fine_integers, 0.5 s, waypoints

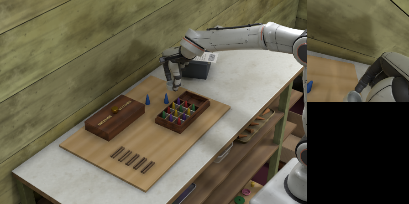R 671 4 80, 5 -3 -100, 89 -45 6, 21, tips 21 37 176, 22 98 178, 9 62 91, -14 59 81, -31 59 73. Camera -393 1241 1182, 55 -59 -59, -74 -68 -2
67090,437,7980,26269,16195,433,2125,2114,3748,17625,2158,9802,17772,928,6203,9060,-1396,5853,8050,-3092,5860,7300

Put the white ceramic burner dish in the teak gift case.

57839,-212,8189,25014,18254,381,713,2327,5309,17245,2360,8214,17381,928,6403,8860,-1484,5995,7983,-3062,5900,7217
